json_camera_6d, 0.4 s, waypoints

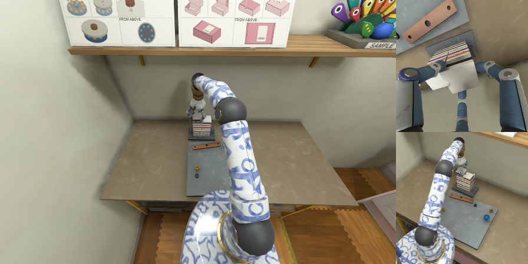R -5 -102 854, -4 60 80, -64 -63 45, 62, tips 0 -41 147, 30 18 146, -35 21 147. Base. Camera 776, 0 -66 -75
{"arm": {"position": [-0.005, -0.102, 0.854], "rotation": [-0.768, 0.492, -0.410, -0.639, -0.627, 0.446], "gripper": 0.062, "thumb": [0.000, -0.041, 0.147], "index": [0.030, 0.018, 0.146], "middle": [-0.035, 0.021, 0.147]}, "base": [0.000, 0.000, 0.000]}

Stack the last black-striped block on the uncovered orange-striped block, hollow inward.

{"arm": {"position": [-0.007, -0.102, 0.857], "rotation": [-0.763, 0.484, -0.428, -0.644, -0.626, 0.439], "gripper": 0.047, "thumb": [0.000, -0.034, 0.145], "index": [0.029, 0.018, 0.146], "middle": [-0.028, 0.012, 0.145]}, "base": [0.000, 0.000, 0.000]}
